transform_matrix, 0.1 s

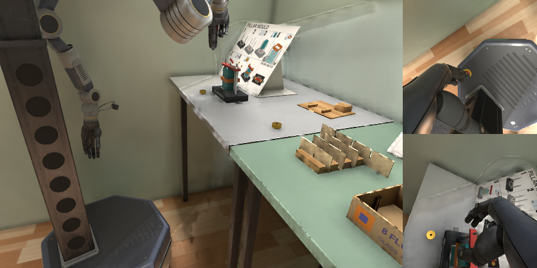R 480 -62 997, 0 0 -100, 58 81 0, 44, tips 15 17 124, 23 76 125, 6 76 125, -10 40 66, -21 39 60. L 42 153 564, -16 -71 -69, 2 -70 72, 96, tips 15 12 123, 21 -106 124, 4 -106 125, -13 -107 122, -28 -104 102. Base. Camera -107 -880 1109, 50 75 -43, 84 -55 1
right matrix: -0.814 0.581 -0.003 0.480 0.581 0.814 0.002 -0.062 0.004 0.000 -1.000 0.997; gripper: 0.044; thumb: 0.015 0.017 0.124; index: 0.023 0.076 0.125; middle: 0.006 0.076 0.125; ring: -0.010 0.040 0.066; little: -0.021 0.039 0.060
left matrix: 0.987 0.018 -0.158 0.042 -0.101 -0.696 -0.710 0.153 -0.123 0.717 -0.686 0.564; gripper: 0.096; thumb: 0.015 0.012 0.123; index: 0.021 -0.106 0.124; middle: 0.004 -0.106 0.125; ring: -0.013 -0.107 0.122; little: -0.028 -0.104 0.102
base: 0.000 0.000 0.000

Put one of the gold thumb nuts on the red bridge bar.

right matrix: -0.813 0.582 -0.003 0.480 0.582 0.813 0.003 -0.061 0.004 0.000 -1.000 0.998; thumb: 0.015 0.018 0.124; little: -0.021 0.039 0.059
left matrix: 0.987 0.019 -0.158 0.042 -0.100 -0.696 -0.711 0.154 -0.123 0.718 -0.685 0.564
base: -0.001 0.043 0.000
